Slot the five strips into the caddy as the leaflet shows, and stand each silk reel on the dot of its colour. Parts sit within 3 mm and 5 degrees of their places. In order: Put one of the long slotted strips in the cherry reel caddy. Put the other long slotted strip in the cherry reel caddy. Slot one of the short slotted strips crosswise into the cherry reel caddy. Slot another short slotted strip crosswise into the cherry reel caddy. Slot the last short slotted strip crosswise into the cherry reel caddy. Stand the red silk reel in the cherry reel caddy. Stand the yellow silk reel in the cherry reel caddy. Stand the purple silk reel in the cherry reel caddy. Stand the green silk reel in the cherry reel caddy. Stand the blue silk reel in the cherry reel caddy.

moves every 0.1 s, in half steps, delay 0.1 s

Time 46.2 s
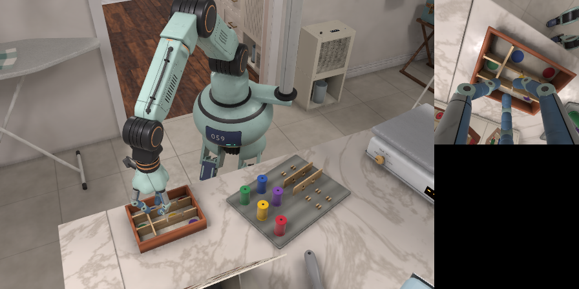C541 R457703420498600491594505534026t500479647i518511646m482510647e485600495

R577480533475524503500
R577484533473524500500
R577488533472524496500
R577490533473524492500
R577490533473524490500
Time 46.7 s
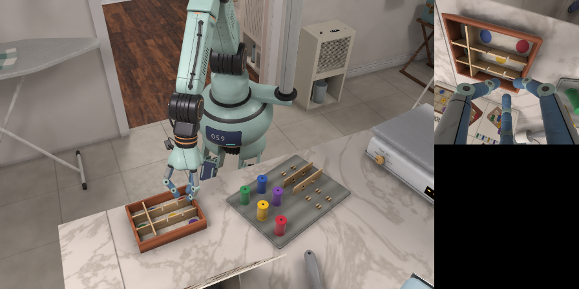C541 R480698429493594465599510507027t500478647i519511646m481511647e498583515

R577492533476522487500
R577492533477520483500
R579492531480520479500
R584494530485522476500
R589494523494522472500
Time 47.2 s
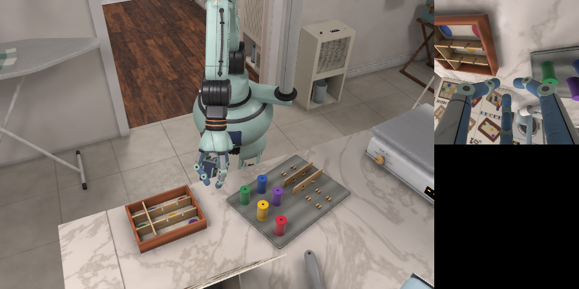C541 R501696438499585448599493486027t500478647i519511646m481511647e504577527

R594494512502522472500
R595494504510522473500
R593494504515520477500
R591494507521520480500
R586496510526520483500
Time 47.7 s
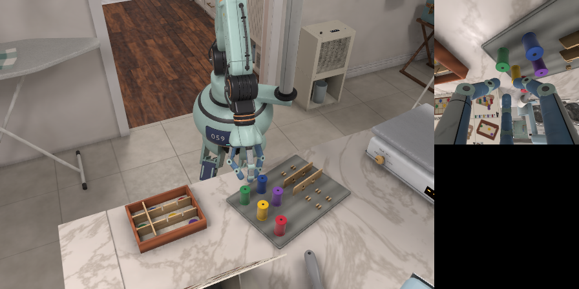C541 R523695440508588453591474467027t500478647i519511646m481511647e507576529

R583498512529520488500
R583500516531520490500
R580500525530520494500
R576500535529522496500
R572500544529522500500
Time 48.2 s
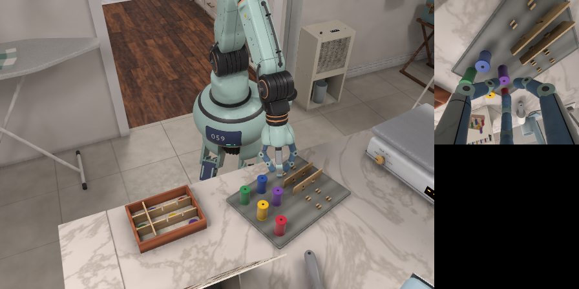C541 R548694448509597478577479440027t500478647i519511646m481511647e515578523

R569504550528522504500
R562506552525522507500
R553510548523520509500
R538512535517516506500
R522514521509510504500
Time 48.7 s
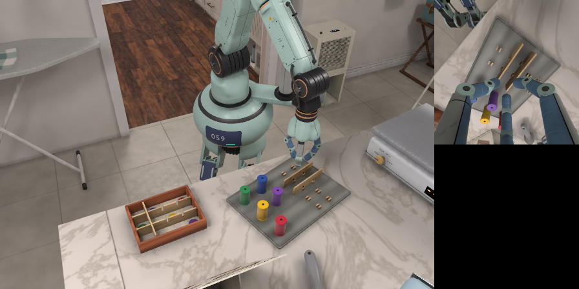C541 R563696461501600498565498424027t500478647i519511646m481511647e523581519

R508512510
R502512502
R500508500
R500504500
hold
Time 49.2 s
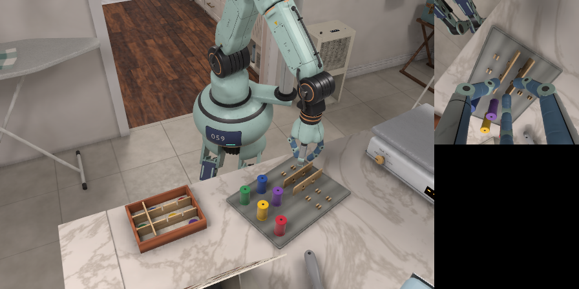C541 R564699462500600499563500423027t500478647i519511646m481511647e524582518

hold
R498510500
R498522500
R500536498502500500500
R500548498
R500548498
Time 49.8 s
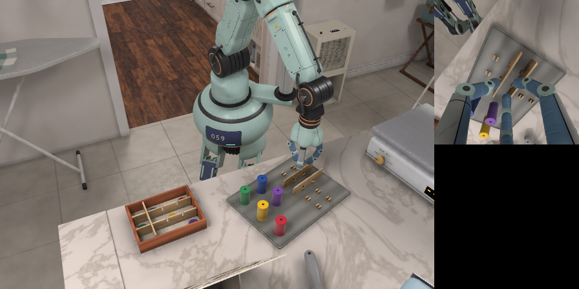C541 R564705462500600500563500423027t500478647i519511646m481511647e527585513

R500540500
R500526502
R497516503
hold
hold
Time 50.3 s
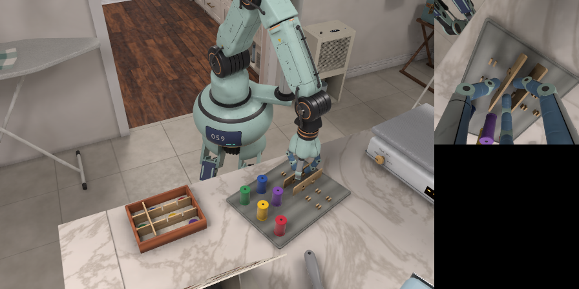C541 R564713462500600500563500423027t500478647i519511646m481511647e528587510

hold
Rt500505500i496498500m504498500
hold
Rt500505500m504498500
Rt500505500i496498500m504497500
Rt500505500i496498500m504497500
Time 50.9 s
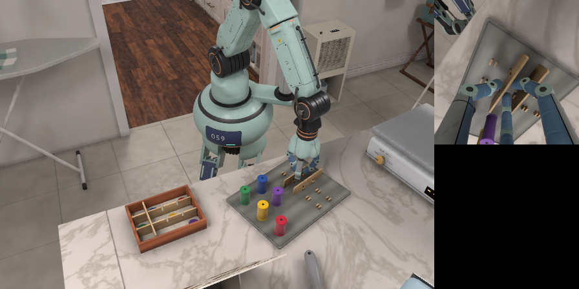C541 R563713462500600500563500423018t500484647i515509646m485509647e528587510

Rt500505500i496498500m504497500
Rt500505500i496498500m505498500
Rt500505500i496498500m505498500
Rt500500499i496497500m500500499
Rt500499499i496497500
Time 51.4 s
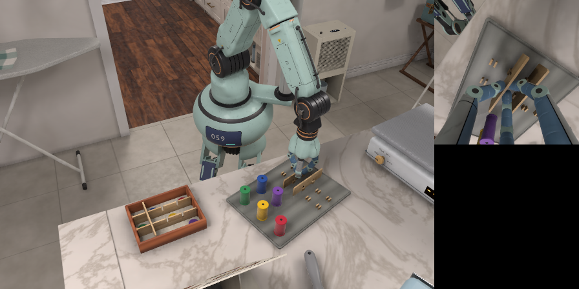C541 R563713462500600500563500423007t500490647i510507647m491507647e528587510

Ri495496499
Rt500502499i499498499m501498499
Rt500515493i485490489m517490490
Rt500527483i472483475m530482476
Rt500533476i466479464m535479466
